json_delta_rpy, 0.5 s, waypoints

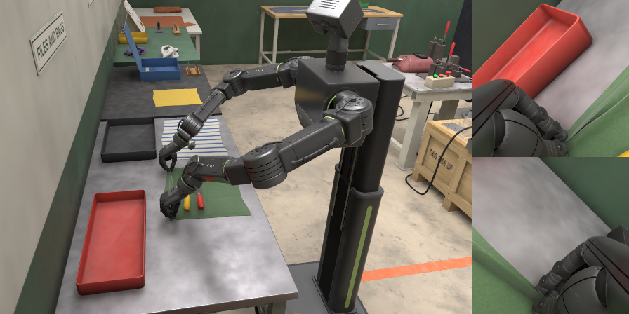R 588 -212 13, 0 0 -100, 100 -1 0, 0, tips 13 30 105, 20 42 105, 6 43 105, -8 34 48, -18 34 44. L 591 79 14, 0 0 -100, -100 2 0, 0, tips 13 -30 106, 20 -41 105, 6 -42 105, -8 -34 50, -18 -33 45. Base. Camera 596 1143 822, -17 -85 -49, -98 19 3

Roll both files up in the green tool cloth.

{"right": {"position": {"x": -7.8, "y": -2.1, "z": 17.0}, "rotation": {"roll": 0.0, "pitch": 0.4, "yaw": 0.0}, "thumb": {"thumb_x": 1.1, "thumb_y": 16.3, "thumb_z": -5.7}, "index": {"index_x": -2.2, "index_y": -7.0, "index_z": -2.9}, "middle": {"middle_x": -1.3, "middle_y": -6.9, "middle_z": -3.4}, "ring": {"ring_x": -1.0, "ring_y": 0.9, "ring_z": -0.9}, "little": {"little_x": 0.2, "little_y": 0.1, "little_z": -0.6}}, "left": {"position": {"x": -8.3, "y": 0.4, "z": 16.7}, "rotation": {"roll": 0.5, "pitch": 0.6, "yaw": 0.0}, "thumb": {"thumb_x": 1.2, "thumb_y": -17.6, "thumb_z": -6.0}, "index": {"index_x": -1.6, "index_y": 4.6, "index_z": -2.1}, "middle": {"middle_x": -1.1, "middle_y": 6.2, "middle_z": -3.2}, "ring": {"ring_x": -1.0, "ring_y": -1.7, "ring_z": -2.4}, "little": {"little_x": 0.0, "little_y": -0.7, "little_z": -1.7}}, "base": {"forward": 0.1, "left": 0.2, "turn_left": 0.0}}
